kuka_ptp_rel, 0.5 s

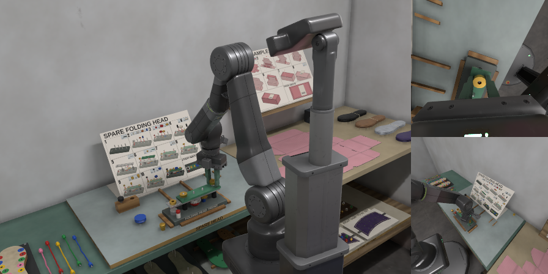R joints -16 27 109 0 44 72, 429 41 910, 1 0 -100, -82 -57 -1, 27. Torso joints 440. Base. Camera -876 551 1699, 86 -33 -39, -38 -92 -7

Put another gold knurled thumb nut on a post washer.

PTP_REL {A1 0.00, A2 0.05, A3 -0.11, A4 0.08, A5 0.20, A6 54.37}
GRIP(0.0)
